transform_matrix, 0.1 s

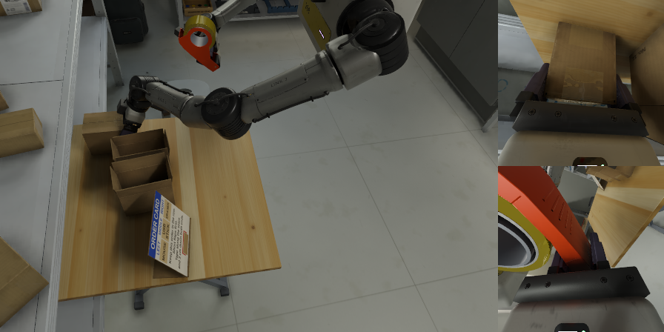R 362 -234 281, 19 98 -5, 45 -13 -88, 30. L 646 -34 188, 49 -1 -87, 2 100 0, 87. Base. Camera 485 826 1079, -18 -57 -80, -98 21 7
right matrix: 0.873 0.450 0.185 0.362 -0.143 -0.127 0.982 -0.234 0.466 -0.884 -0.047 0.281; gripper: 0.030
left matrix: -0.869 0.025 0.494 0.646 0.020 1.000 -0.014 -0.034 -0.495 -0.002 -0.869 0.188; gripper: 0.087
base: 0.000 0.000 0.000

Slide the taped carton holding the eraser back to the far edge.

right matrix: 0.872 0.454 0.186 0.360 -0.143 -0.127 0.982 -0.233 0.469 -0.882 -0.046 0.281; gripper: 0.000
left matrix: -0.866 0.025 0.499 0.650 0.023 1.000 -0.010 -0.034 -0.499 0.003 -0.866 0.186; gripper: 0.094
